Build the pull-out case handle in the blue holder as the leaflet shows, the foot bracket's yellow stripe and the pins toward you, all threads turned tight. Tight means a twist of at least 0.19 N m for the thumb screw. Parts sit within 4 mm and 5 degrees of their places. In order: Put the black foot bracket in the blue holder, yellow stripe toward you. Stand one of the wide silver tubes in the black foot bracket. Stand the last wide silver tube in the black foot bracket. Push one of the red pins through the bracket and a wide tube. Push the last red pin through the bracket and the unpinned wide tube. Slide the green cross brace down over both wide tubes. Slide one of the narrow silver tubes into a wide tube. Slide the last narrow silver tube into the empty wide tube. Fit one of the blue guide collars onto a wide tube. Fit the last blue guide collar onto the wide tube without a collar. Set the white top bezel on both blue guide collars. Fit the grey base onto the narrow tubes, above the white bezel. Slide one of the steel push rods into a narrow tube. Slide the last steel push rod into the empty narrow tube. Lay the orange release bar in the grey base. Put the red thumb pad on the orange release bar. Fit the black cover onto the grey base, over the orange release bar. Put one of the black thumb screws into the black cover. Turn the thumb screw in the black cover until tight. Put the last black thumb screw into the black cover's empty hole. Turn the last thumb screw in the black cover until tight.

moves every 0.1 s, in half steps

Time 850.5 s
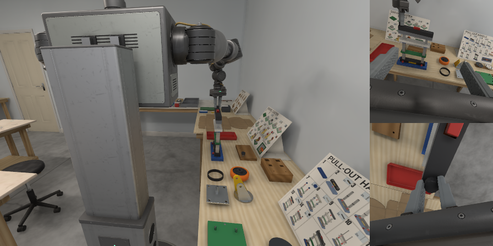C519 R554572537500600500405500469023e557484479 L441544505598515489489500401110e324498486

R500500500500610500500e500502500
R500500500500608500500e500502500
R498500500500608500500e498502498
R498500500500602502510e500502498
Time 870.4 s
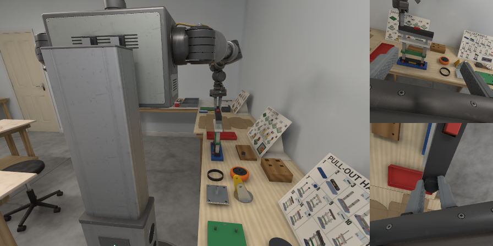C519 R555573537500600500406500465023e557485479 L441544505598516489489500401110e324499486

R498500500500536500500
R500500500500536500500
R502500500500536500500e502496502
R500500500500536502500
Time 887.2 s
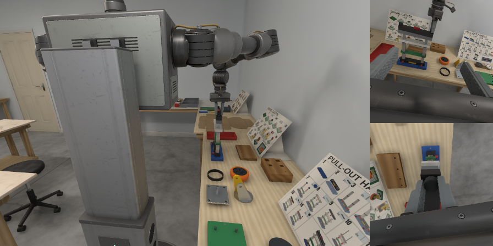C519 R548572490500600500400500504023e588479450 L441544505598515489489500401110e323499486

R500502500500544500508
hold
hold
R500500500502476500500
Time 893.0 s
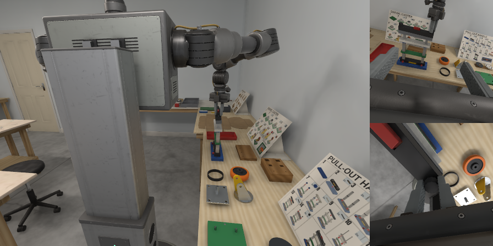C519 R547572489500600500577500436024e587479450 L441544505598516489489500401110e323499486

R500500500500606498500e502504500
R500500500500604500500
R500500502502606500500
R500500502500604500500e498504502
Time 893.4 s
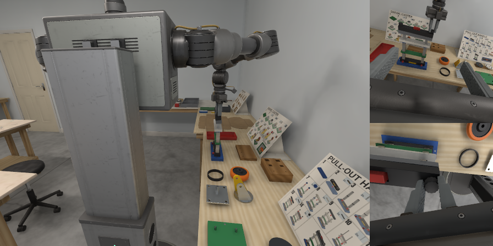C519 R547572490500600500511500401024e588480450 L441544505598516489489500401110e323500486

R502500500500606500500
R502502500500604500500e500498500
R502502500500604500500e494488504
R500500502500604500500
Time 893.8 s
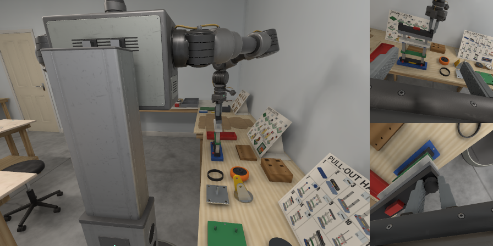C519 R548572490500600500439500421024e587479451 L441544505598516489489500401110e323499486

R500500502500604500500
R502500500500606500500e502506498
R502500500500606500500
R502500500500606500500
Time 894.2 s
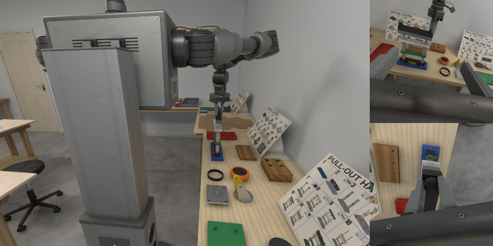C519 R548572490500600500401500486024e588481450 L441544505598516489489500401110e323499486

R502500498500598500510e502504498
R500500500500562500508
R500500500500524500500
hold
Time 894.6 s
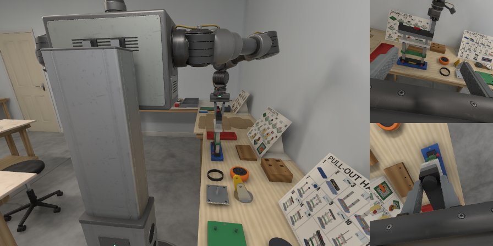C519 R548572490500600500403500524032e588481450 L441544505598515489489500401110e323499486

R500500500500492500500
R498500500500456500500
R498500500500418500500
R498500500500400500500e498490502
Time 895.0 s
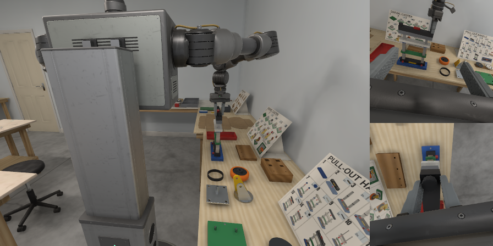C519 R548572490500600500401500484032e588481450 L441544505598516489489500401110e323499486

R498498500500396500500
R498498500500394500500
R498500500500396500500
R500500500500394500500e500490500
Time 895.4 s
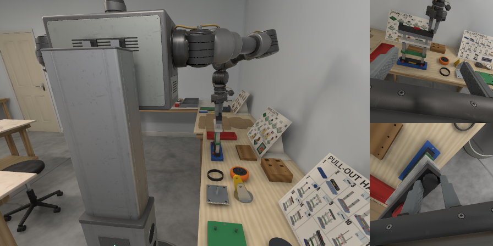C519 R548572490500600500440500420032e587480451 L441544505598515489489500401110e323499486

R500500500500394500500
R500500498500394500500
R498500498500394500500e498492502
R498500498500394500500
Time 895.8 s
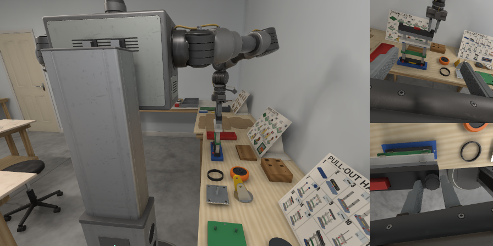C519 R547572490500600500514500401032e587478451 L441544505598515489489500401110e323499486

R498500498502394500500
R500500498502396500500e500492498
R502498498500396498500
R502498498500394498500
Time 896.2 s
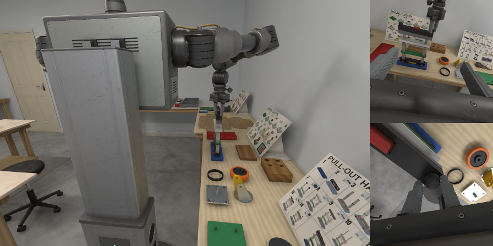C519 R547572489500600500579500438032e587476451 L441544505598516489489500401110e323500486

R500500500500394500500
R500500500500394500500e496490502
R500500500500396500500
R502500498500396500500
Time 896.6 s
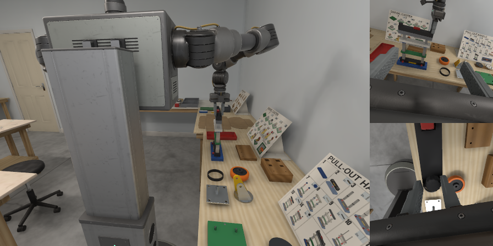C519 R548572489500600500599500511032e586475452 L441544505598516489489500401110e323500486

R502500498500396500500e498490500
R502500500500396500500
R502498500500396500500e502502498
R500500500500394500500
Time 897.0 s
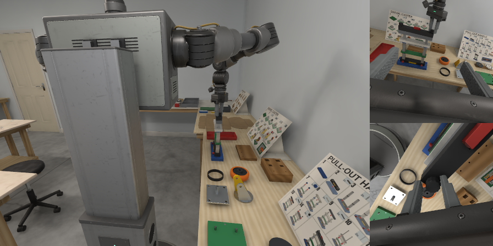C519 R548572489500600500564500577032e586474451 L441544505598515489489500401110e323499486

R502500500500394500500
R502500500500394500500
R502500500500394500500
R500500500500394500500
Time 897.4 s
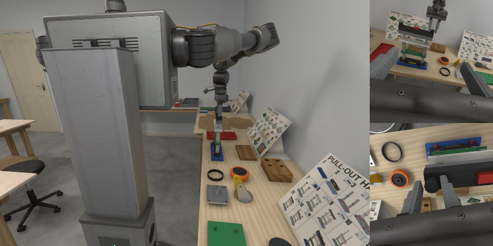C519 R548572489500600500492500600032e586474451 L441544505598516489489500401110e323499486

R500500502500404500500
R500500502500438500500
hold
hold
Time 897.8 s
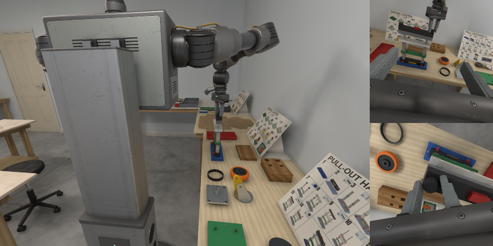C519 R548572489500600500456500590032e586473451 L441544505598516489489500401110e323499486

R500498500500500500469
hold
hold
hold
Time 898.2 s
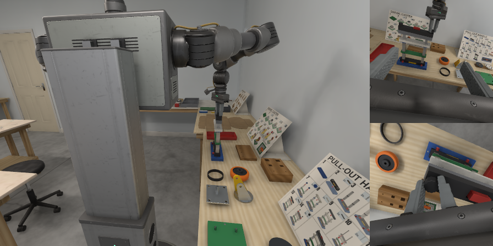C519 R548572489500600500456500590024e586473451 L441544505598516489489500401110e323499486

hold
hold
R500500498500544500500
R500500498500586500500e500504500
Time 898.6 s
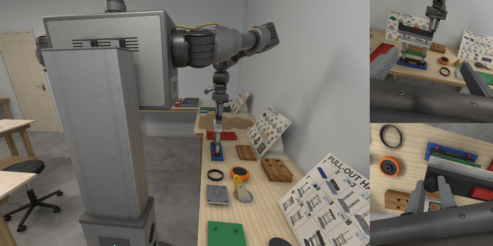C519 R548572489500600500476500597023e586474451 L441544505598515489489500401110e323499486

R500500498500604500500
R498500498500604500500
R498500498500604500500
R498500498500606500500e498504502
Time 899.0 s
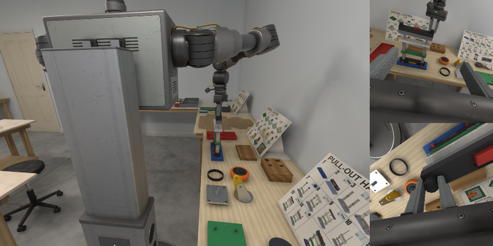C519 R548572489500600501550499587023e587475451 L441544505598516489489500401110e323499486

R500500498500606500500
R498500500500604500500
R498500500500606502500
R498500500500604502500e500504500
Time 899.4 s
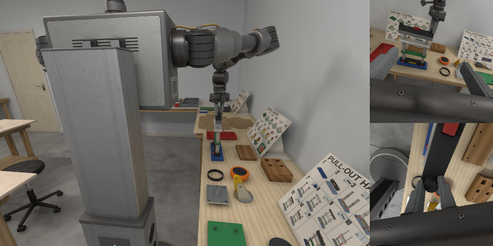C519 R548572489500600501596500527023e587477451 L441544505598515489489500401110e323499486

R498502500500606500500
R498502500500604500500
R498500500500606502500
R500500500500606502500e504506496
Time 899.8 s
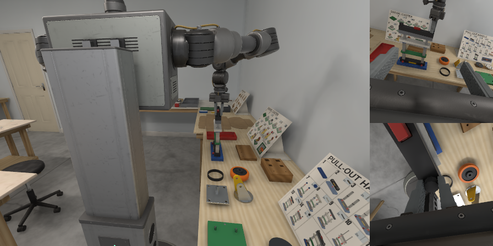C519 R547572489500600500588500453023e587478451 L441544505598515489489500401110e323499486

R500502502500606500500
R500502502500606500500
R500502500500606500500
R500502500500606500500e500504500
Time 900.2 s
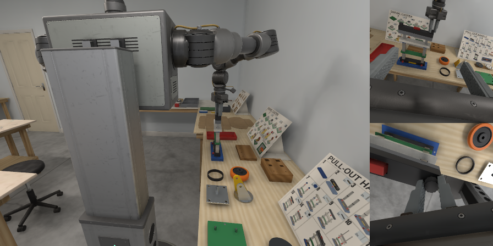C519 R547572489500600500530500405023e587480451 L441544505598515489489500401110e323499486

R500502502502604500500
R500500502502604500500
R500500502502606502500
R502502502502604502500e500502498
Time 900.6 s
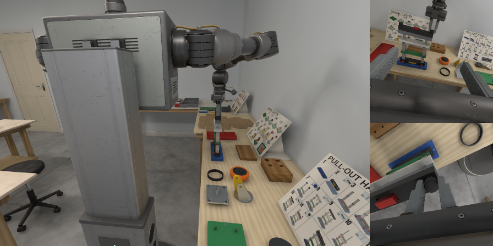C519 R548572490500600500455500411024e588481451 L441544505598516489489500401110e323500486

R502502500500606500500e498484502
R500500500500604500500
R500500500500606500500
R502502502500606500500e502504498
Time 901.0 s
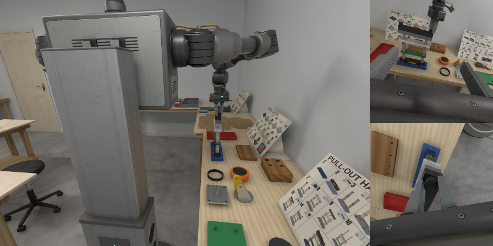C519 R548572490500600500405500467023e587480451 L441544505598515489489500401110e323499486

R504502500500606500500
R502500498500598500510
R500500500500562500508
hold
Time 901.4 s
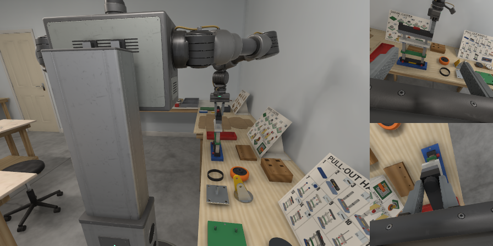C519 R548572490500600500403501523034e588481450 L441544505598516489489500401110e323500486

R500500500500504500500
R500500498500494500500
R500500500500456500500
R498500500500418500500e496490504
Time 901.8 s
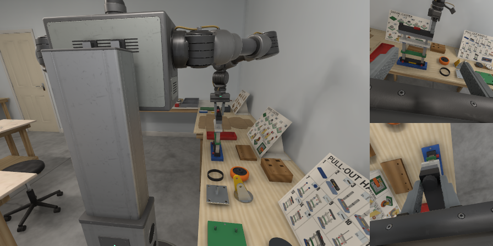C519 R548572490500600500400501503031e588481450 L441544505598515489489500401110e323500486

R498500500500400500500
R498500500500394500500
R498500500500394500500e500492500
R498500500500394500500
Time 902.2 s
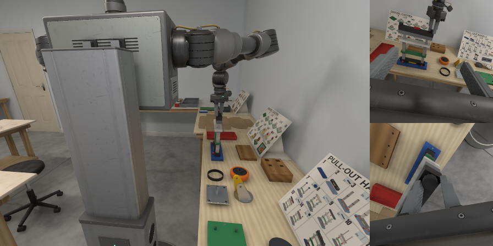C519 R548572490500600500426500433031e587480451 L441544505598515489489500401110e323500486

R500498500500396500500
R500500498500394500500e500492500
R500500498500394500500
R498500498500394500500
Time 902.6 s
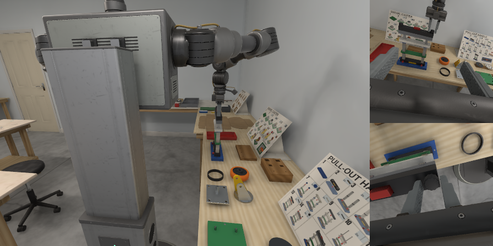C519 R548572490500600500494500400031e587478451 L441544505598516489489500401110e323499486

R498500498500396500500e494492504
R498498500500396500500
R500498500500394500500
R500500498500394500500
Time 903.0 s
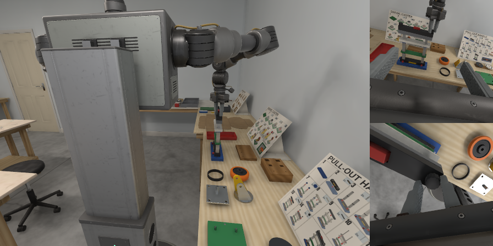C519 R547572489500600500566500424032e587477451 L441544505598515489489500401110e323499486

R502500498500394500500e496490502
R502500498500396500500
R500500500502396500500
R500500498500394500500
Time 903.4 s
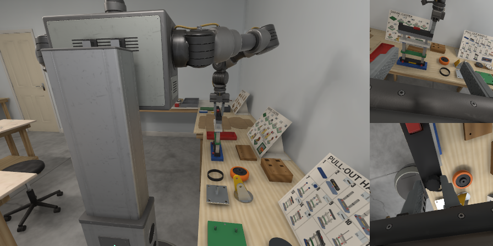C519 R548572489500600500600500491032e586475451 L441544505598515489489500401110e323499486

R502500498500394500500e498490500
R502500500500394500500
R500500500500396500500e506508496
R500500500500394500500
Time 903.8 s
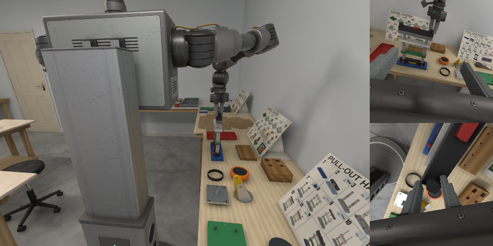C519 R548572489500600500578500563031e586475451 L441544505598515489489500401110e323499486

R504500500500394500500
R502500500500394500500
R500500500500394500500e494490504
R500498500500394500500
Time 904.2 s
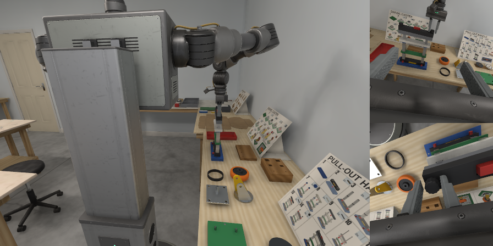C519 R548573489500600500511500599031e586474451 L441544505598516489489500401110e323499486

R500498502500394500500
R500500502500404500500
R502500500500438500500
hold
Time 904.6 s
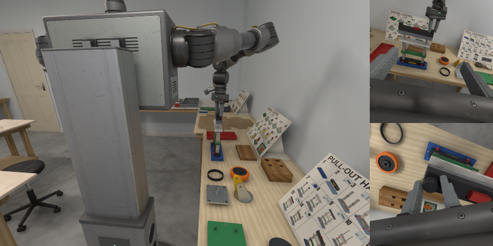C519 R548572489500600500456500590031e586473452 L441544505598515489489500401110e323499486

hold
R498500500500500500469
hold
R500500500
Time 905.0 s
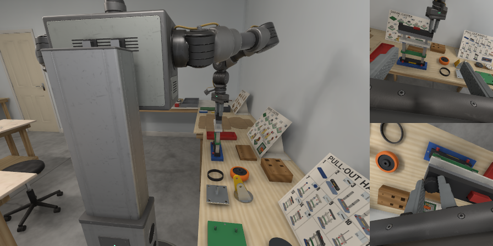C519 R548572489500600500456500590024e586473452 L441544505598515489489500401110e323499486

hold
hold
hold
R500500500500544500500e500498500
R500500500500586500500
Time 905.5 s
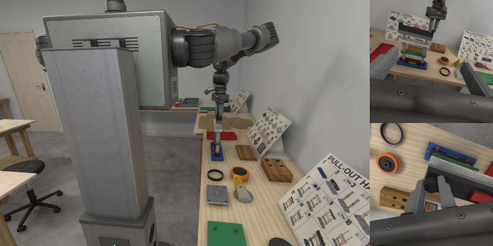C519 R548572489500600500466500594024e586473452 L441544505598516489489500401110e323499486

R498500498500604500500
R498500498500606500500
R500500498500604500500e500504500
R500500498500604500500
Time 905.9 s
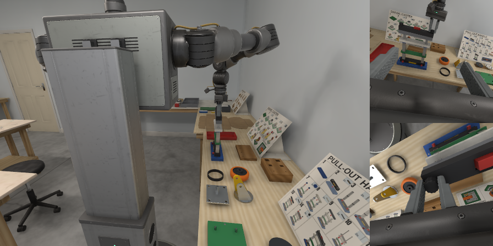C519 R548572489500600500541500591024e587475451 L441544505598516489489500401110e323499486

R498500498500604500500
R498500500500604500500
R498500500500606500500e502504500
R498500500500606500500
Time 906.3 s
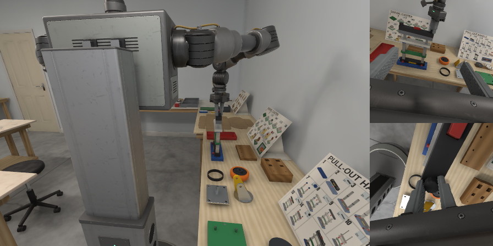C519 R548572489500600500593500537024e587476451 L441544505598516489489500401110e323499486

R498500500500604500500
R498500500500604502500
R498500500500606502500e502506498
R498500500500606500500
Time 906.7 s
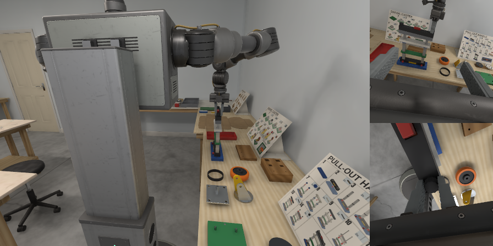C519 R548572489500600500592500462024e587478451 L441544505598516489489500401110e323499486

R498500502500606500500
R500500502500606500500e504504498
R500500500500606500500
R500500500500606500500
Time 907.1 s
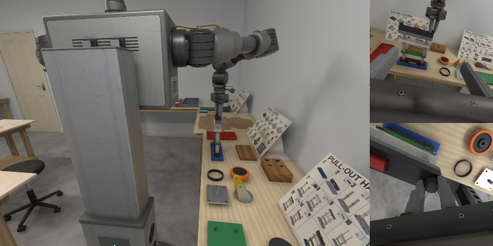C519 R547572489500600500539500408024e587479451 L441544505598515489489500401110e323499486

R500500502502606500500
R500500502502604500500e502504498
R502500500500604500500
R502500500500606502500
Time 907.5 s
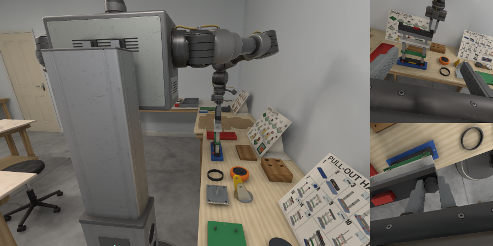C519 R548572490500600500464500407024e587481451 L441544505598516489489500401110e323500486

R502500500502606500500e504500496
R500500502502606500500e498484502
R500500502502604500500
R502500500500606500500
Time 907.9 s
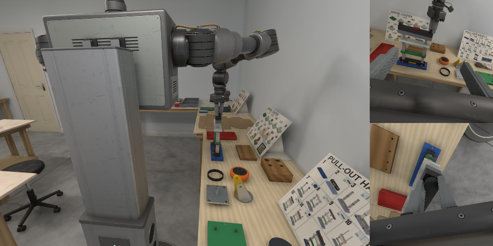C519 R548572490500600500409500458024e587480451 L441544505598516489489500401110e323499486

R502500500500606500500e502502498
R502500500500600502510
R500500498500562502508
R500500498500524500500
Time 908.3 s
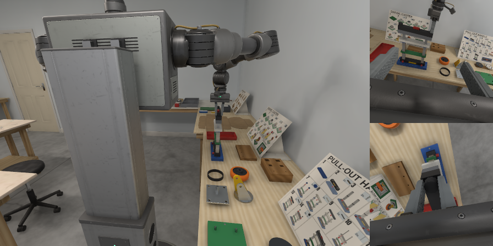C519 R548573490500600500402500522030e588481450 L441544505598516489489500401110e323499486

hold
R500500500500492500500
R498500500500456500500
R498500500500418500500
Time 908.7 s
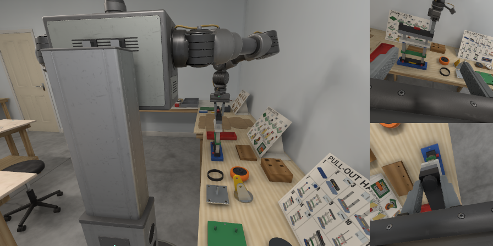C519 R548573490500600500401500511032e588481450 L441544505598515489489500401110e323499486

R500500500500398500500e498490502
R500500500500396500500
R498500500500394500500
R498500500500396500500
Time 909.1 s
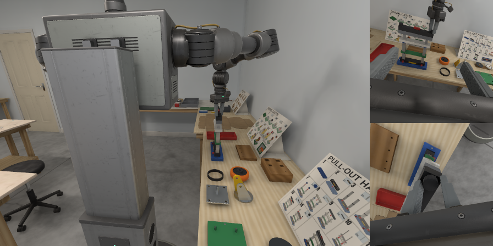C519 R548573490500600500420500440032e587480451 L441544505598516489489500401110e323499486

R498498500500396500500e498488502
R498498500500394498500
R498500500502392500500
R498500498500394500500
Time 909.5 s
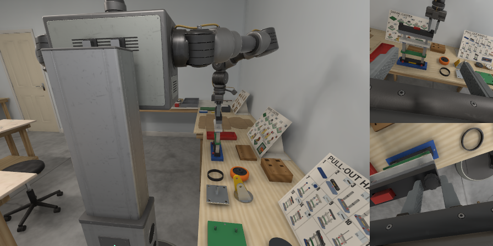C519 R547573490500600500485500401032e587478451 L441544505598515489489500401110e323499486

R500500498500396500500e496490502
R500500498500396500500
R500500498500394500500
R500498498500394500500
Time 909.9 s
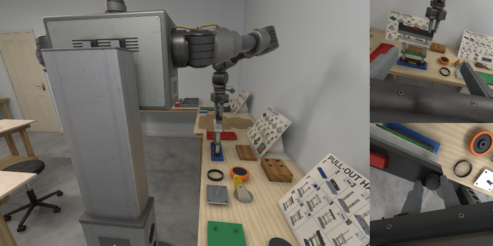C519 R547573489500600500558500418032e586477451 L441544505598515489489500401110e323499486

R500500498500394500500e500488500
R502500498500396500500
R502500500502396500500
R500500500500394500500e496492502
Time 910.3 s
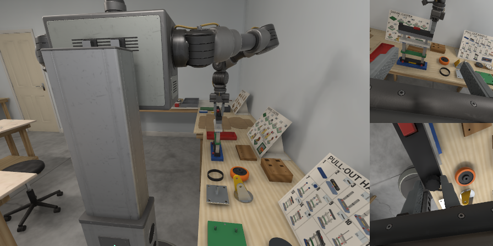C519 R548573489500600500598500482032e586475451 L441544505598515489489500401110e323499486

R500500500500396500500
R502498500500396500500e502508498
R502498498500394500500
R502500498500396500500
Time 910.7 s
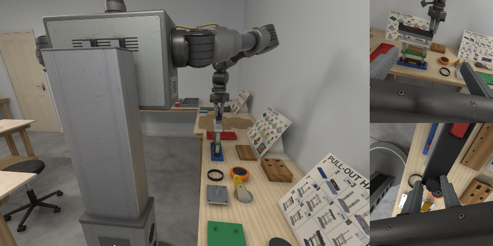C519 R548572489500600500583500556032e586475451 L441544505598515489489500401110e323499486

R502502500500396500500
R500500502500394500500
R500500502500394500500e494490504
R500500500500396500500e502502498
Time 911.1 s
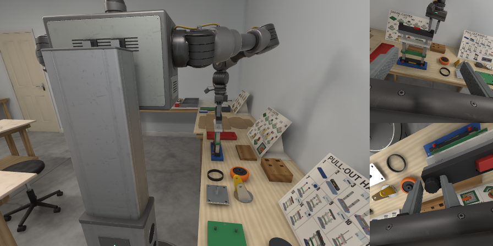C519 R548573489500600500521500598032e586474452 L441544505598516489489500401110e323499486

R502498500500394500500
R502500500500402500500
R500500502500436500500
R500500500
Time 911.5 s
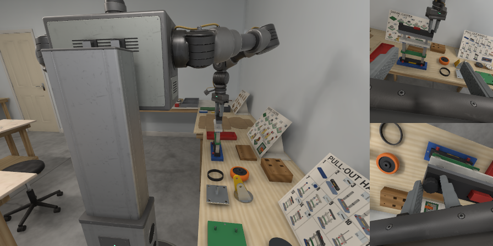C519 R548573489500600500457500590032e586475451 L441544505598516489489500401110e323499486

hold
R500500500500500500469
hold
hold
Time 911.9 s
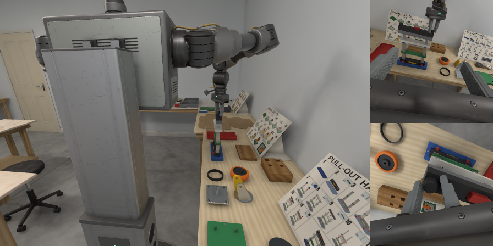C519 R548573489500600500456500590028e586475451 L441544505598515489489500401110e323499486

hold
hold
hold
hold
hold
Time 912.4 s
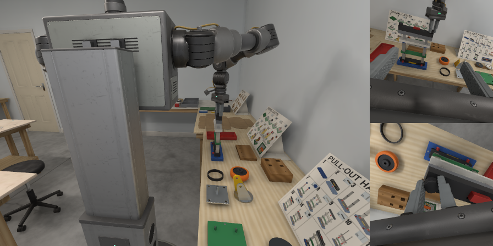C519 R548573489500600500456500590024e586475451 L441544505598515489489500401110e323499486

R500498498500546500500
R500498498500592500500
R498500498500610500500
R498500498500610500500e504506498
